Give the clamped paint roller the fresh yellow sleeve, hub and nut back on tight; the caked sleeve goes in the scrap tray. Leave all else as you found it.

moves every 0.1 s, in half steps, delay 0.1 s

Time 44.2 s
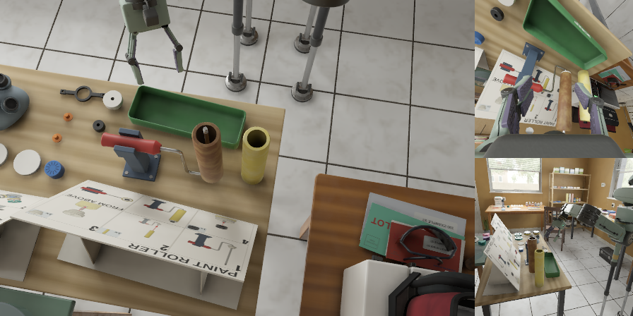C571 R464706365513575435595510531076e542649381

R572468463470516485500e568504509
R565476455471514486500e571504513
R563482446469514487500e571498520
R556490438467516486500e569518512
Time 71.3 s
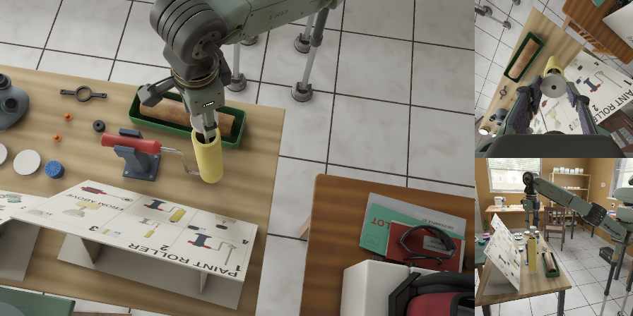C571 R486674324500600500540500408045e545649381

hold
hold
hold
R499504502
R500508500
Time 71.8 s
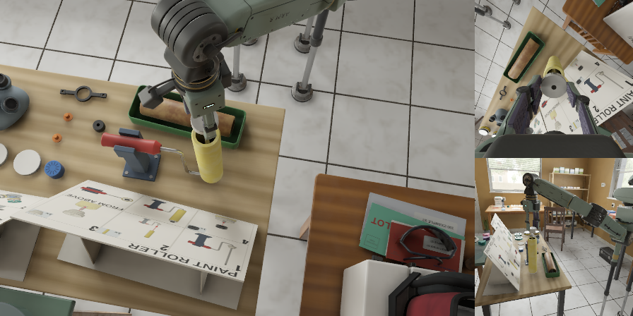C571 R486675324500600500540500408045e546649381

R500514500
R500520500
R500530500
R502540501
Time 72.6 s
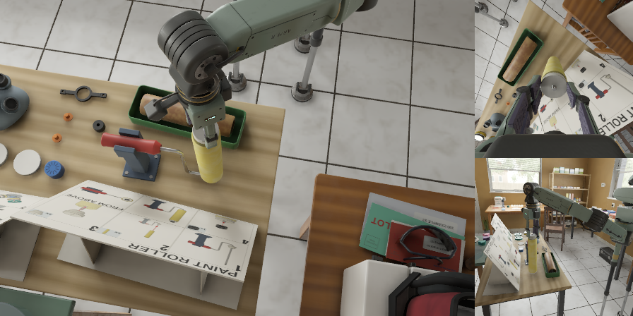C571 R486686323500600499540499408045e551654380

R501510503
hold
hold
R501500503501500498511
hold
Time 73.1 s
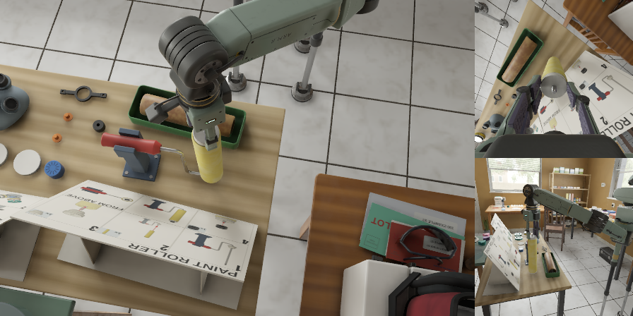C571 R486687323500600499540500408045e551655380

hold
R500500500
R499498497
R498486499
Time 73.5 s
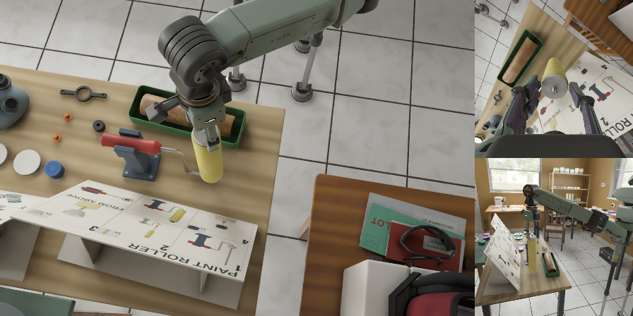C571 R486687324500600500540500408057e551655380

R497468501
R492448507500496500500
R480440511500492500500
R455466522500482500500
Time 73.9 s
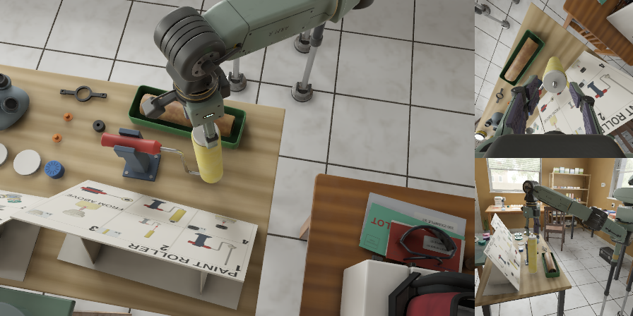C571 R485679324500600500541500409056e546650381

R433506533500472500487
R422542538500468500500
R420558539500464500500
R420564539500464500500
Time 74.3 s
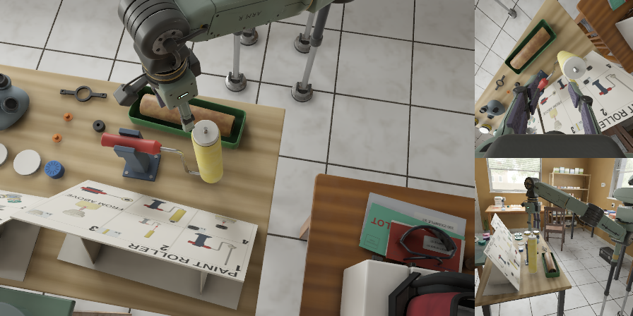C571 R469684332500600500562500421043e540651380

R417566540500464500500
R420568539499464502500e464528486
R422566536499462502500
R421568537501462503500
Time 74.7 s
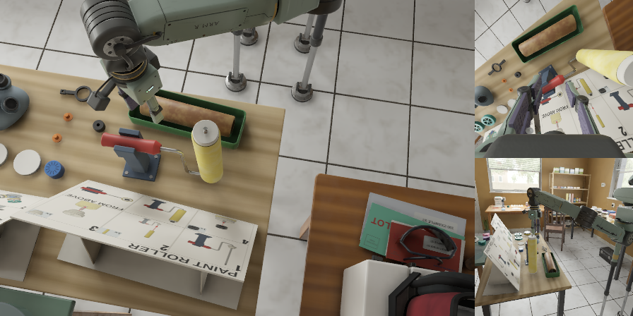C571 R454696339501600500578499438043e531656377

R421568537502462501500
R423568534500464500500
R423570534499464502500
R423572534499462502500
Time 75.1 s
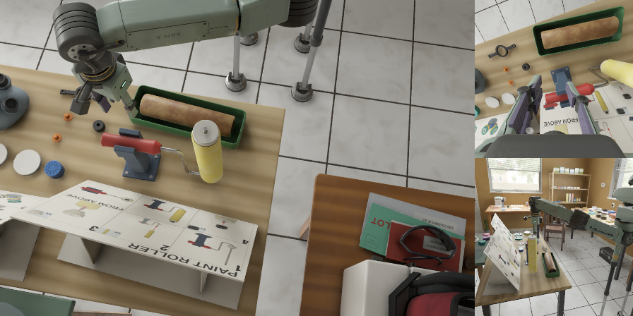C571 R437711347501600500592499461043e520662376

R425574533499462502500
R432578530499464502500
R437584529500466500500
R450590522500472500500
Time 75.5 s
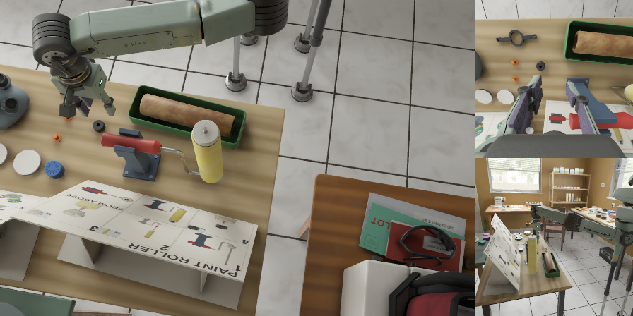C571 R422727354500600500599500488043e507669377

R463592516499480502500
R480582507
R492566502
R500544500
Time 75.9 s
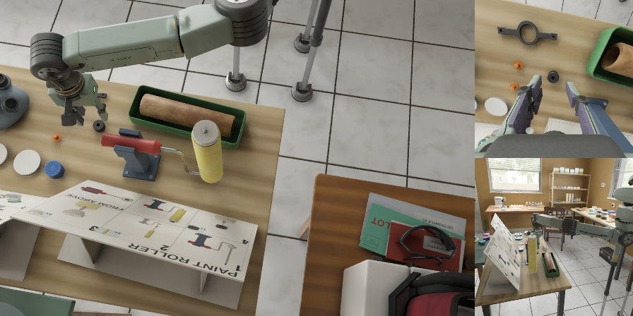C571 R415745356500600500600500500043e502677377

R502526501
R501508498
hold
hold
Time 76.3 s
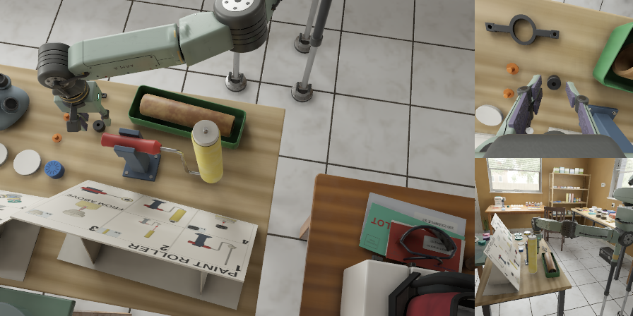C571 R415750356500600500600500499044e503679376

R500506500500498500496
R500514500
R498520499
R498522499
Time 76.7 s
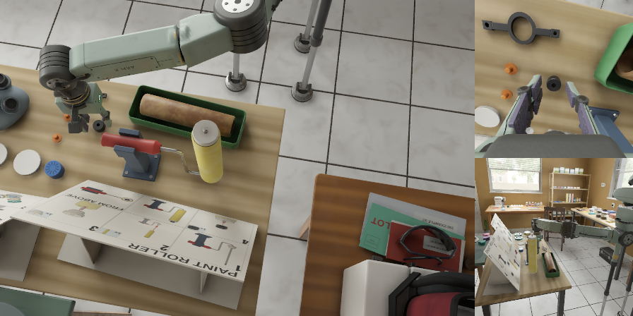C571 R415752356500600500600500500043e502680376

R500518500
R500512500
hold
hold
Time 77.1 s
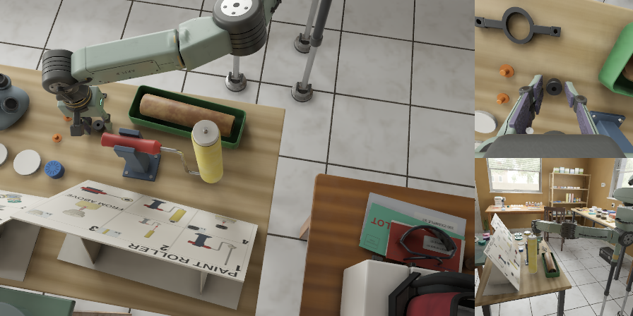C571 R415755356500600500600500500039e502682376

R500500500500500500474
hold
hold
hold
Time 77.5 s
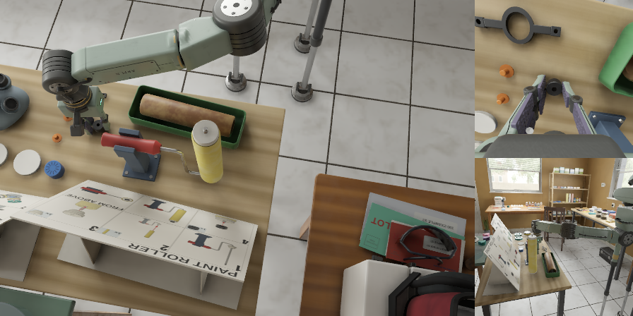C571 R415755356500600500600500500026e502682376

hold
hold
hold
hold
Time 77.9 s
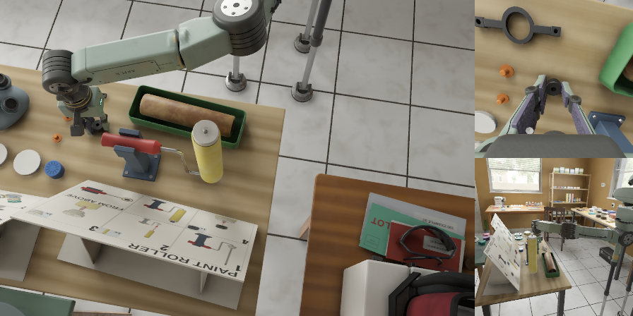C571 R415755356500600500600500500026e502682376

R500488500
R500472500
R500444500
R503422499500496500500
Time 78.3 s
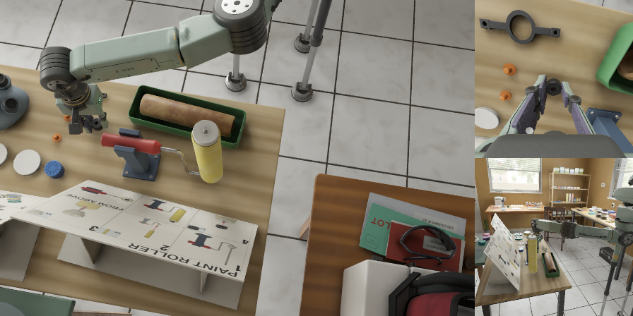C571 R415749356500600500600500500026e503678376

R513406494500486500500
R525400489501476498500
R543406481501470498500
R557414473500466500500
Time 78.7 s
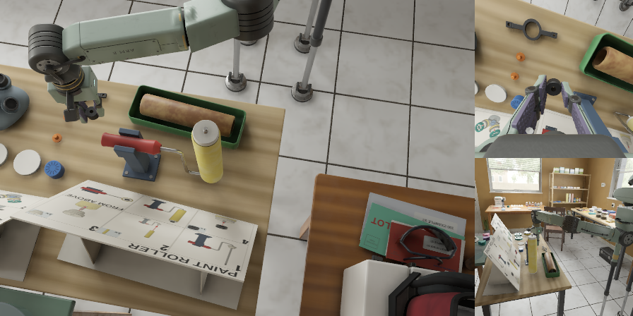C571 R420729354500600500599500515026e507668377

R569420468500462500500
R573424466503462499500
R575428467503462499500
R577428463501462498500
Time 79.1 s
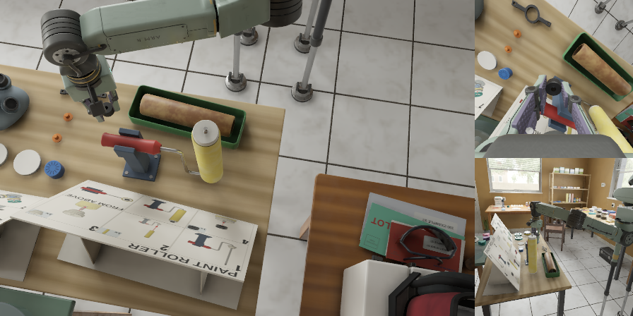C571 R437710346499600500589500546026e520658377

R578430464501462498500
R576432465500462500500e550486501
R578430462500462500500e550490501
R579434463501462498500e542480508
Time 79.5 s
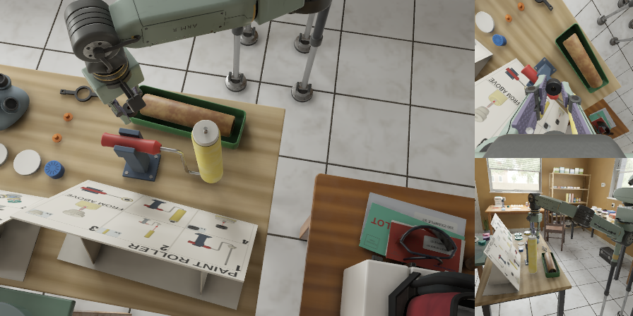C571 R452697339499600500575501566026e532653378

R579432463501462498500
R578432464500462500500
R581434464500462500500
R582438462499462497500
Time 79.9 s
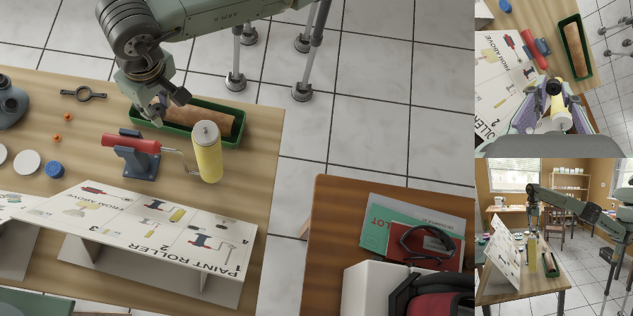C571 R469683332499600500554500584026e540647382

R579450463501466498500
R574466464501468498500
R557492473500474500500
R535514483498482499500
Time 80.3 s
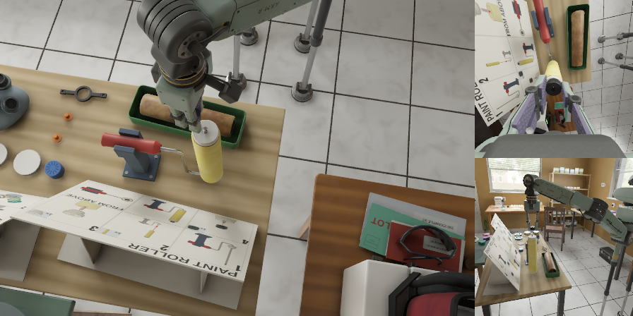C571 R484675325499600500533500595025e545644384

R516522493
R505518499
R500510500500498500500
hold
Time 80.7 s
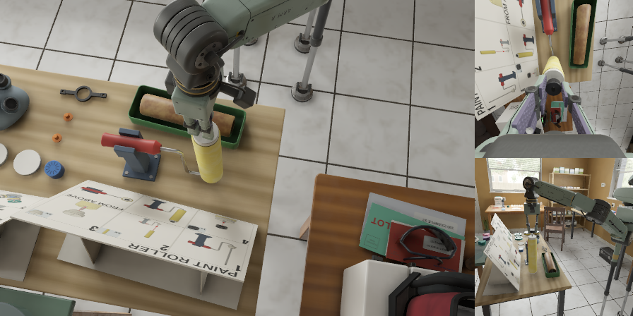C571 R486679324500600500529500596025e548645384

R500500500500500500500
hold
R500500500
R500502500
R500506500
R501510498
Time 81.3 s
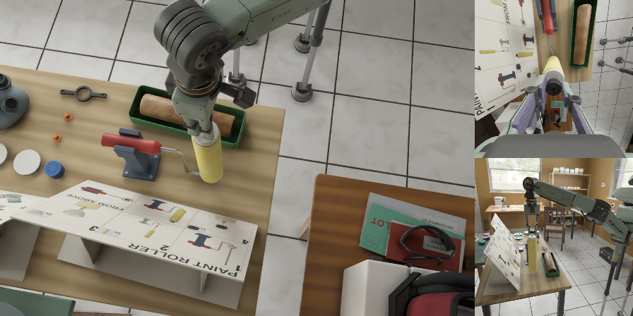C571 R486679324500600500529500596026e548645384

R501512498
R500514500
R499514502
R500514500
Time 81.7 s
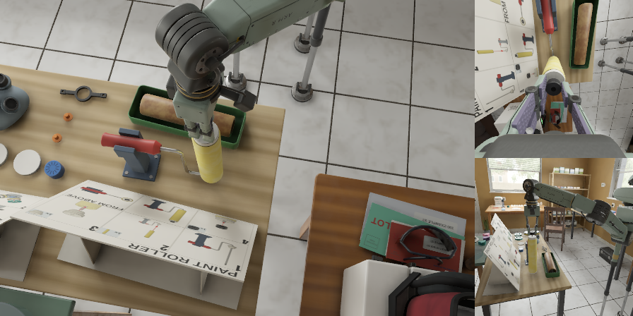C571 R486682324500600500529500596026e549646384

R500512500502508501500
R499506502502544501500
R499504502500584500500
R499504502500606500500
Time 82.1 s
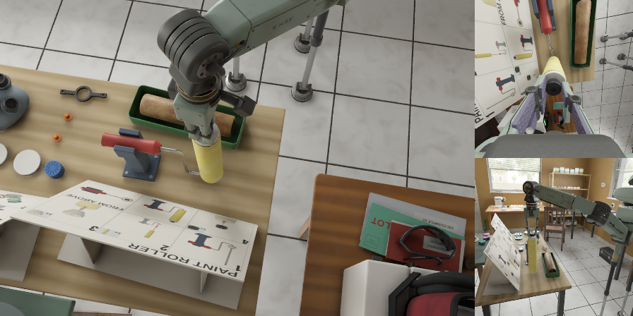C571 R487683323500600500548500588026e550648383

R499504502500608500500
R499504502500608500500
R499502502500608500500
R498502503500608500500
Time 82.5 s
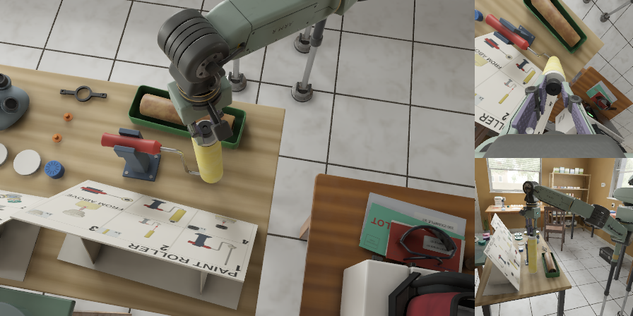C571 R487684323500600500596500528026e550651381

R498504503500610500500
R498504503501610498500
R498504503501610498500
R500504504503608499500
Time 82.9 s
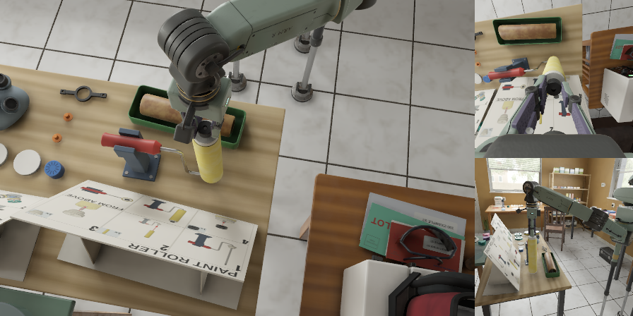C571 R486684323500600499587500451026e550654380

R500504504501608498500
R500502504501612498500
R500502504501612498500
R500502504501610498500
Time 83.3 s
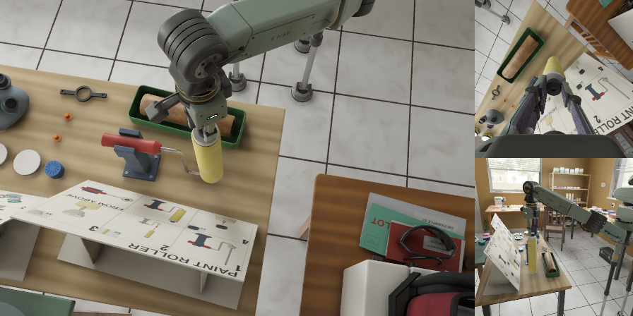C571 R486684323500600500527500404026e549657378

R501502503501608498500
R501502503500608500500e502500501
R501502503500610500500
R501502503501608498500
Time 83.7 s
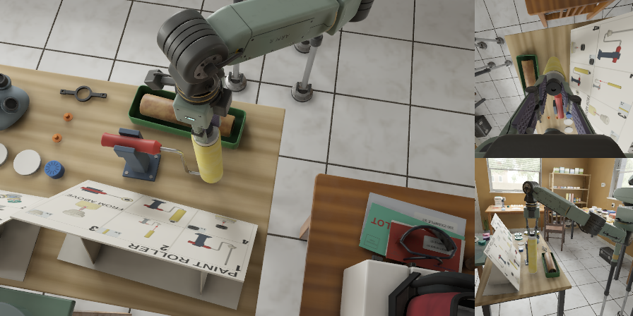C571 R486684323500600500451500413026e549658378

R501502503500610500500
R501502503500610500500
R501502503500608500500e504490505
R501502503500610500500
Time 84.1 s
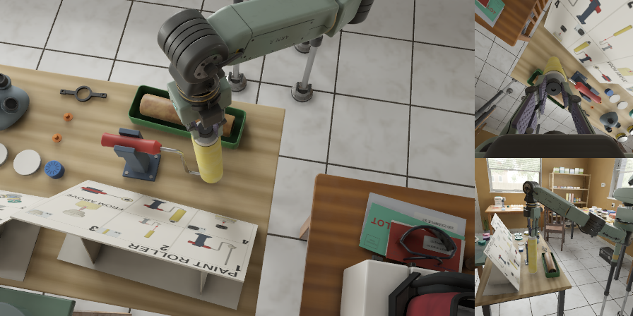C571 R486684323500600500404500474026e549658378

R501502503500610500500
R501502503500610500500
R501502503500604500510
R500502500500570500500
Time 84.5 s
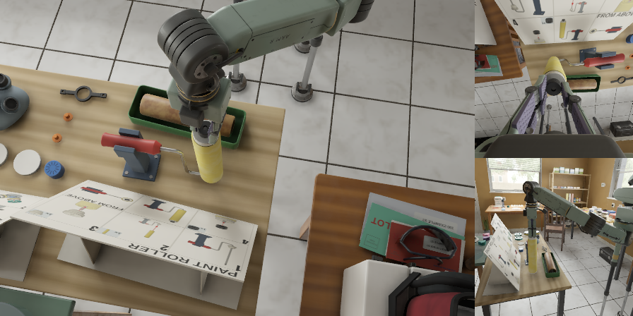C571 R486684324500600500414500550026e549659378

R500502500500532500500
hold
hold
hold
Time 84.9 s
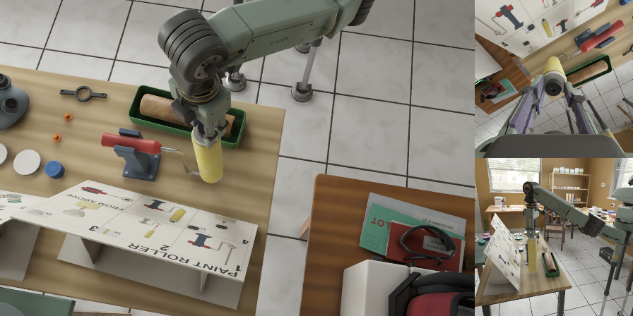C571 R486684324500600500427500569036e549660377

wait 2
R500500500500454500500
R500500500500408500500
R500500500500386500500
R500500500500386500500
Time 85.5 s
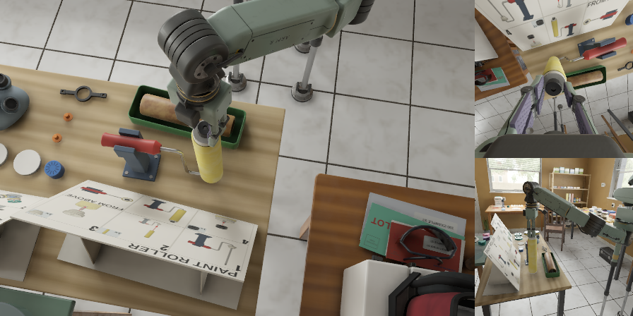C571 R486684324500600500405500533036e549658378

R500500500500384500500
R500500500500386500500
R500498500500386500500
R500500500500388500500
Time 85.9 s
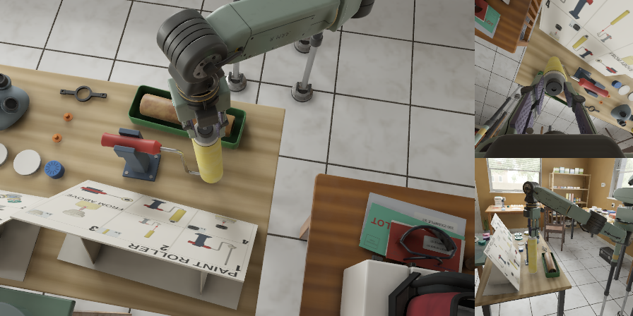C571 R486684324500600500413500451036e549656379

R501500498500386500500
R500500500500386500500
R500500500500388500500e503478511
R500500500500388500500
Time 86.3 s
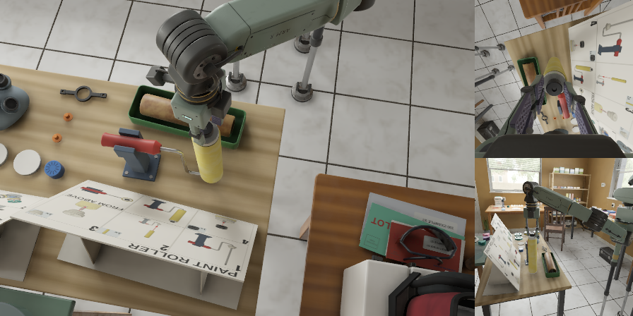C571 R486684324500600500478500402036e549652381

R502498501500388500500
R500498500500384500500
R500500500500384500500
R500500500500384500500
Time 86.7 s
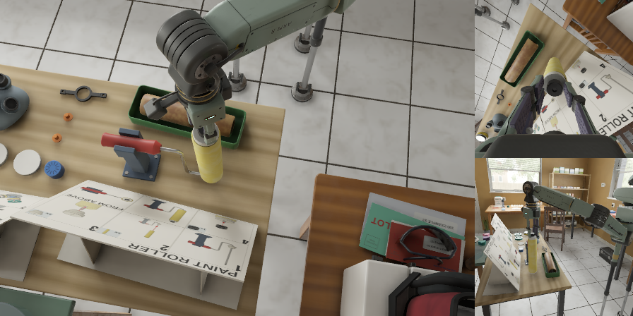C571 R486684324500600501557500418036e549648383

R500500500498386499500e502496504
R500500500498388499500
R500500500500388500500e501498503
R500498500500388500500e501506498
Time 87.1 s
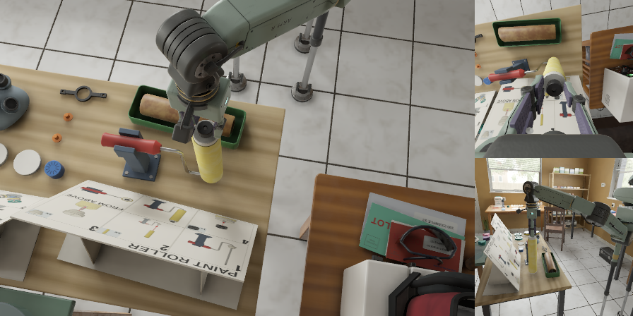C571 R486684324501600500599500487036e549647384

R500498500500384500500
R500500500500386500500e501502498
R500500500500384500500e503504499
R500500500500394500478
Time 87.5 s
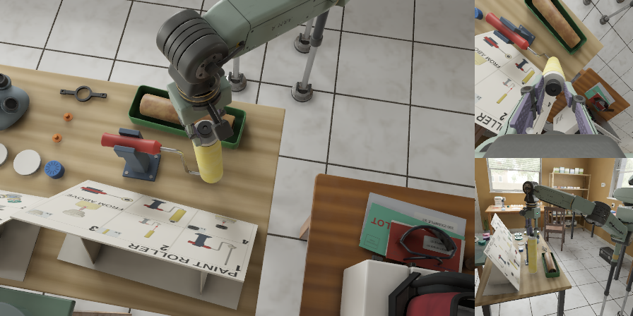C571 R486684324500600500568500573036e550647383

R500500500500430500500
R500500500500476500500
R500500500500538500500
R500500500500588500500
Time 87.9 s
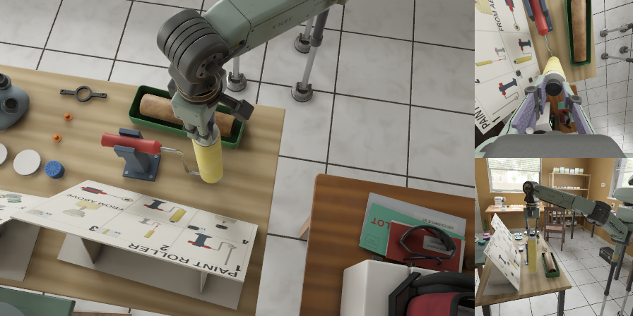C571 R486684324500600500546500589026e549647383

R500500500500610500500
R500500500500614500500
R500500500500614500500
R500500500500614500500
